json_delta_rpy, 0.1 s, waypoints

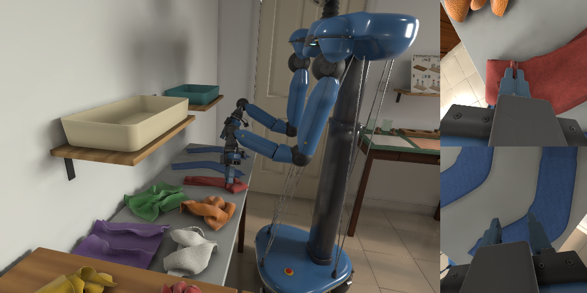R 458 -218 99, 43 31 -85, 57 -82 -1, 44. L 427 196 36, 3 48 -88, 58 -72 -38, 5. Base. Camera 433 1207 577, 3 -94 -35, -100 -5 2

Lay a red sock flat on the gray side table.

{"right": {"position": {"x": 0.1, "y": -0.3, "z": -0.5}, "rotation": {"roll": -0.2, "pitch": -0.4, "yaw": -0.1}}, "left": {"position": {"x": 0.0, "y": -0.3, "z": -0.1}, "rotation": {"roll": 0.1, "pitch": 0.0, "yaw": 0.0}, "grip": 0.16}, "base": {"forward": -0.1, "left": 0.4, "turn_left": 0.0}}
